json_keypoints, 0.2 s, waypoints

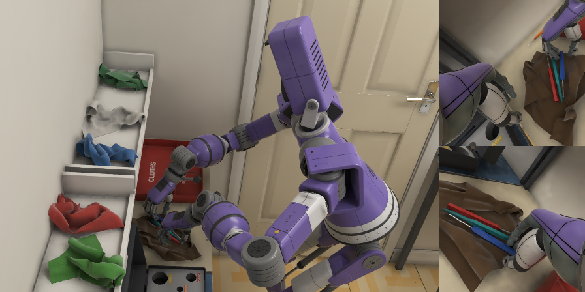R 541 -52 20, 0 0 -100, 77 64 0, 21, tips 15 28 124, 21 64 125, 4 65 126, -12 65 121. L 481 140 103, 0 0 -100, -97 25 0, 27, tips 15 -26 125, 21 -68 126, 4 -68 126, -12 -68 122. Base. Camera 472 1266 1305, -7 -80 -59, -100 1 9
{"right": {"points": [540.7, -52.2, 140.3, 524.9, -65.6, 20.3, 556.6, -39.3, 20.3], "thumb": [14.9, 28.4, 124.3], "index": [20.7, 64.0, 125.0], "middle": [4.1, 65.0, 125.7], "ring": [-12.3, 65.3, 121.4]}, "left": {"points": [481.6, 140.4, 222.5, 458.3, 146.3, 102.6, 504.2, 134.4, 102.4], "thumb": [14.9, -25.6, 124.6], "index": [20.8, -68.1, 125.6], "middle": [3.8, -68.0, 125.5], "ring": [-12.2, -68.2, 121.9]}, "base": [0.0, 0.0, 0.000]}

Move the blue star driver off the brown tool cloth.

{"right": {"points": [540.7, -52.2, 140.4, 524.9, -65.4, 20.5, 556.3, -39.4, 20.4], "thumb": [15.3, 28.4, 123.8], "index": [20.7, 64.2, 125.0], "middle": [4.1, 64.9, 126.0], "ring": [-12.1, 65.6, 121.5]}, "left": {"index": [20.8, -68.0, 125.6], "middle": [3.9, -68.4, 125.1], "ring": [-12.1, -68.1, 122.0]}, "base": [0.0, 0.1, 0.000]}
